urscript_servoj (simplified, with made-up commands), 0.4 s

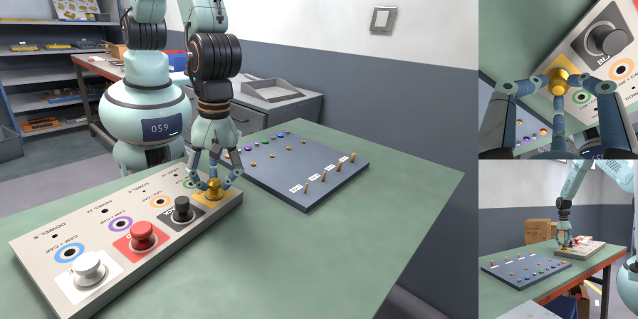R joints 7 37 97 1 38 142, 509 -64 68, 0 0 -100, -86 -50 0, 33, tips 0 -25 145, 21 12 146, -21 13 146. Torso joints 282. Base. Camera 922 -316 383, -70 53 -47, 59 81 4
servoj([0.1195, 0.6536, 1.6892, 0.0193, 0.6644, 2.4797])
rq_move(196)
set_thumb([0.000, -0.025, 0.145])
set_index([0.021, 0.012, 0.146])
set_middle([-0.021, 0.013, 0.146])
set_torso([0.282])
set_base([0.000, 0.000, 0.0000])

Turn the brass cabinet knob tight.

servoj([0.1181, 0.6546, 1.6867, 0.0136, 0.6677, 1.5803])
rq_move(186)
set_thumb([0.000, -0.028, 0.147])
set_index([0.023, 0.013, 0.146])
set_middle([-0.023, 0.014, 0.146])
